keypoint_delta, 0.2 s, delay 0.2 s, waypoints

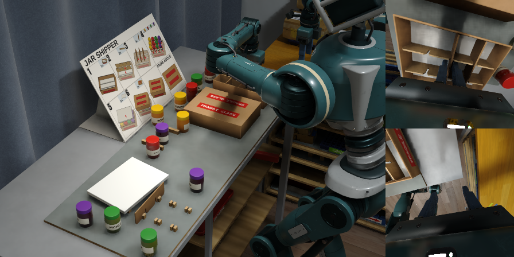R 416 995 1889, 0 100 0, 51 0 86, 60. L 196 1054 1808, 0 100 0, -86 0 51, 13. Base. Camera 1120, 0 58 82, 100 0 0

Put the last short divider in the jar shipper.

R500500499500500502500499502 L484446470500500501500500501 B500500500
